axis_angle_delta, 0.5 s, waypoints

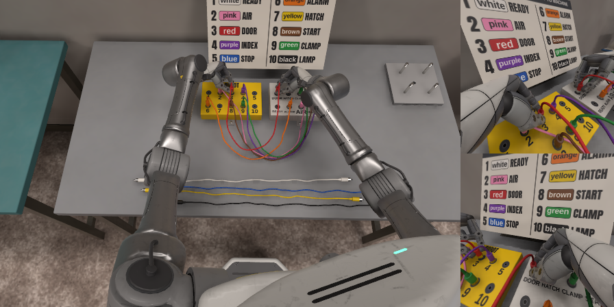R 781 -51 70, -1 59 -81, 100 0 -2, 1, tips 16 38 135, 20 61 136, 7 49 67, -11 47 60. L 783 126 73, -19 -55 -81, -95 33 0, 1, tips 16 -37 135, 18 -61 137, 7 -49 67, -11 -47 60. Base. Camera 107 113 1040, 40 1 -92, 2 -100 0

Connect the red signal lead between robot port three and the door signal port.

right position: 0.0 0.0 -0.6; rotation: -0.90 0.44 -0.03 0.1; gripper: 0.0; thumb: 0.7 3.0 -1.3; index: 0.3 -2.9 -1.4; middle: 0.0 -0.1 0.0; ring: 0.0 0.0 0.0
left position: 0.1 0.1 -0.7; rotation: -0.45 0.82 -0.34 0.2; gripper: 0.0; thumb: 0.4 -3.2 -1.4; index: 0.6 3.2 -1.5; middle: 0.0 0.0 0.1; ring: 0.0 0.0 0.0
base: 0.0 0.0 0.0
